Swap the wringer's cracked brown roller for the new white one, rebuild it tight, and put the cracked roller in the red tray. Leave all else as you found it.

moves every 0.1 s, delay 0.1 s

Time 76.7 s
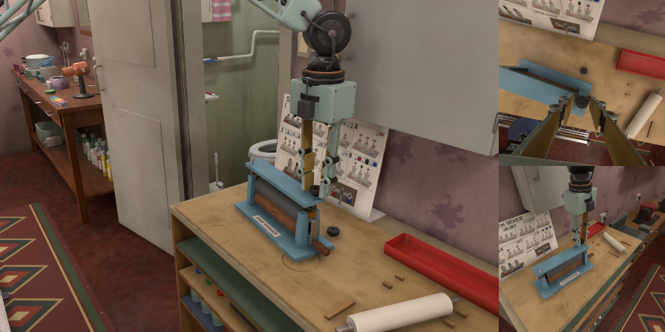C522 R539602468501600500560500420042e435463462

R500500500501540500500
R500500500501540500500
R500500500500540500500
R500500501500540501500
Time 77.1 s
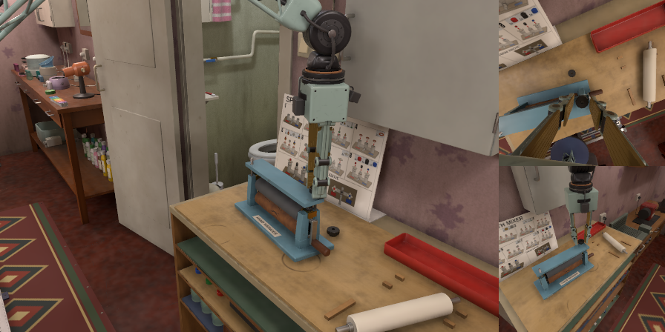C522 R540602468501600500496500400042e435463461

R500500500500540501500
R500500499500541500500
R500500500500541500500
R500500500500540500500
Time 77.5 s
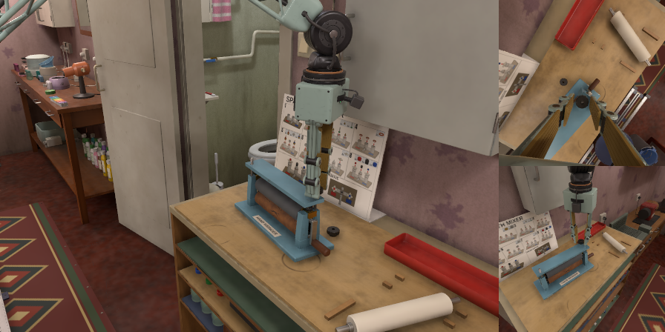C522 R539602468500600500439500421042e435463461

R500500500500540500500
R500500500500540500500
R500499500500540500500
R500500500500540500500
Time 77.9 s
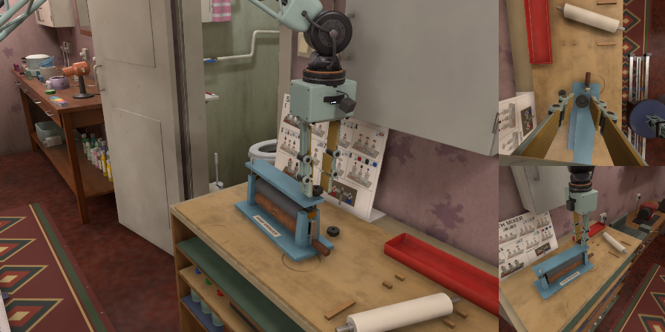C522 R540602468500600500407500462042e435463461

R500501500500541500500
R500500500500541500500
R500500500500540500500
R500500500500540500500
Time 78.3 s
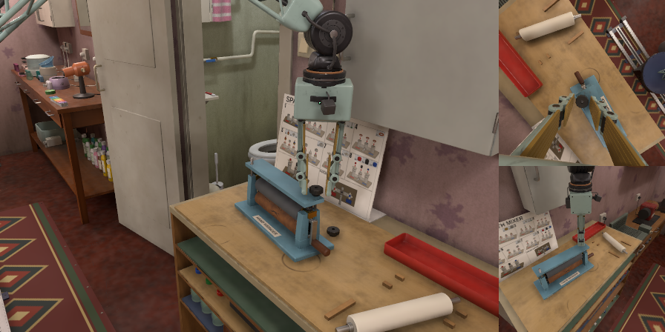C522 R540602468500600500404500529042e435463461

R500500500500540500500
R500500500500541500500
R500500500500536500500
R500500500500520500500
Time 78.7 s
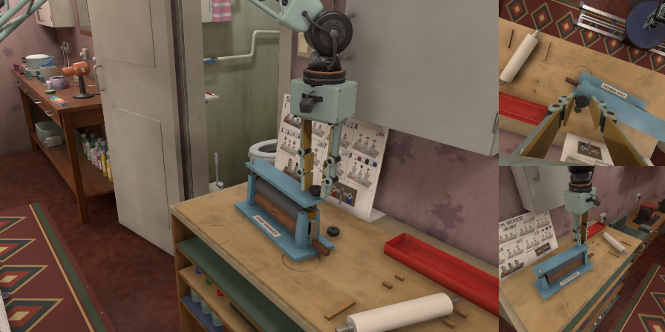C522 R540602468500600500436500577042e435463461

R500500500500506500500
hold
hold
R500500500500499500460
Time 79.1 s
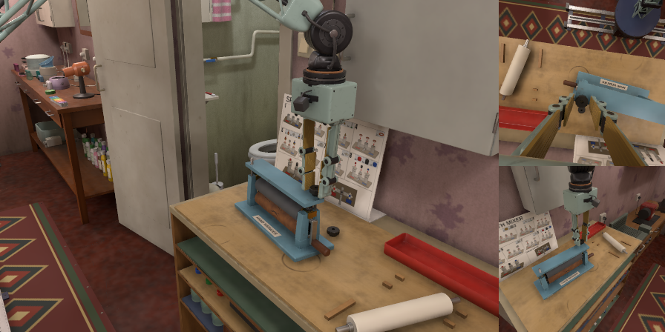C522 R540602468500600500441500580042e435463461

R500500500500500500460
R500500500500500500460
hold
hold
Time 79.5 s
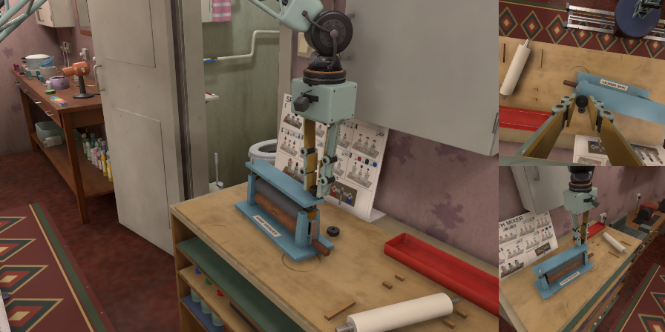C522 R540602468500600500440500580031e435463461

hold
R500500500500495500500
R500500500500480500500
R500500500500466500500
R500500500500460500500
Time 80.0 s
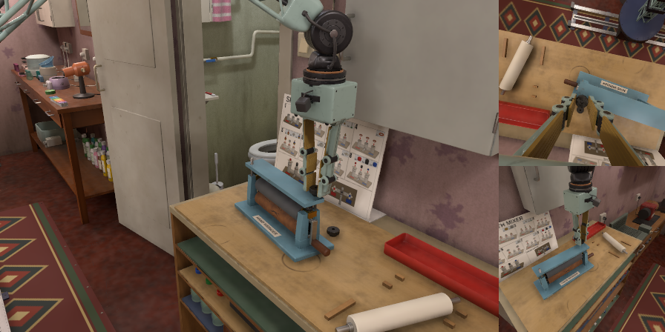C522 R540602468500600500426500567031e435463461

R500500500500459500500
R500500500500459500500
R500500500500459500500
R500500500500460500500
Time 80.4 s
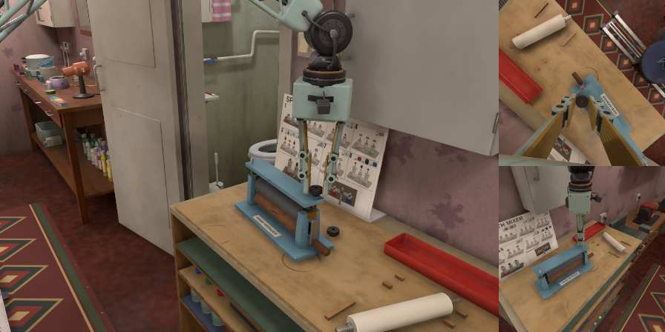C522 R540602468500600500401500512031e435463461

R500500500500460500500
R500500500500459500500
R500500500500459500500
R501500500500460500500
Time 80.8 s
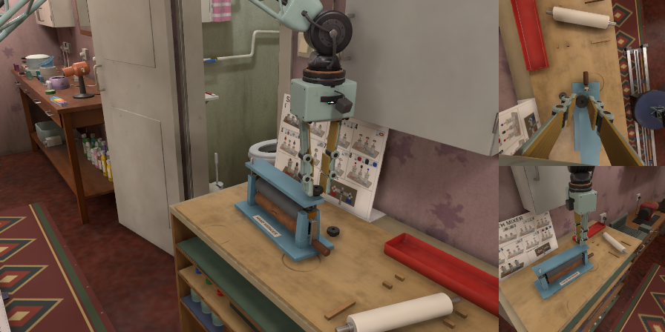C522 R539602468500600500408500460031e435463462

R501500500500460500500
R501500500500459500500
R501500500500459500500
R501500500500459500500
